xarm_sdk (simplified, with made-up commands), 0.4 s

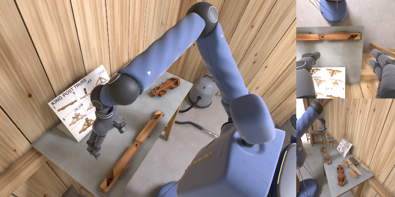R 498 297 340, 0 0 -100, -5 100 0, 138, tips 0 -81 177, 15 79 179, -15 79 179. Base. Camera 191 523 1024, 36 -56 -74, -78 -62 10
arm.set_servo_cartesian([498.5, 296.5, 340.5, 180.0, -0.1, -177.3])
arm.set_gripper_position(771)
arm.move_thumb(0.0, -81.3, 177.1)
arm.move_index(15.2, 79.4, 178.6)
arm.move_middle(-15.2, 79.4, 178.6)
base.move(0.0, 0.0, 0.0)

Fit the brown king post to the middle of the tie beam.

arm.set_servo_cartesian([520.2, 192.6, 312.9, 179.7, -0.1, -166.7])
arm.set_gripper_position(629)
arm.move_thumb(0.0, -70.4, 176.6)
arm.move_index(15.2, 61.6, 178.1)
arm.move_middle(-15.2, 61.6, 178.1)
base.move(-0.1, 0.3, 0.0)
